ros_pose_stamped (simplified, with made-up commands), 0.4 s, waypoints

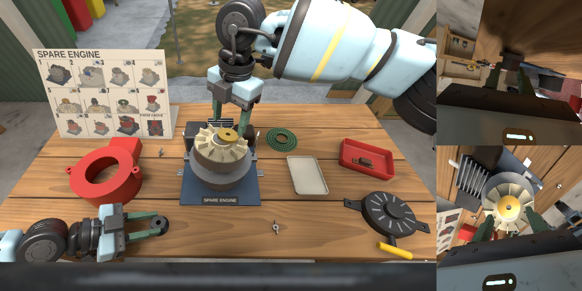R 508 -26 219, -10 6 -99, -68 -73 3, 68. L 321 167 40, 31 -81 -50, 93 36 -1, 34. Base. Head 0 52. Camera 180 0 546, 62 0 -79, 0 -100 0
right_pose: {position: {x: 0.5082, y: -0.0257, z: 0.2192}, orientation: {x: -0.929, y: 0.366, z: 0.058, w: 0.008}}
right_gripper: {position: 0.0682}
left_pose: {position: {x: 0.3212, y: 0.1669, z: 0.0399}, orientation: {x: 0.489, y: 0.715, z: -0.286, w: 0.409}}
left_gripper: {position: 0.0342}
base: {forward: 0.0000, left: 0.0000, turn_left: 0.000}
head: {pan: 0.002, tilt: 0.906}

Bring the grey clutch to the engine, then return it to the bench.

right_pose: {position: {x: 0.5113, y: -0.0290, z: 0.1987}, orientation: {x: -0.913, y: 0.385, z: 0.131, w: 0.030}}
left_pose: {position: {x: 0.3211, y: 0.1669, z: 0.0368}, orientation: {x: 0.489, y: 0.714, z: -0.286, w: 0.411}}
left_gripper: {position: 0.0542}
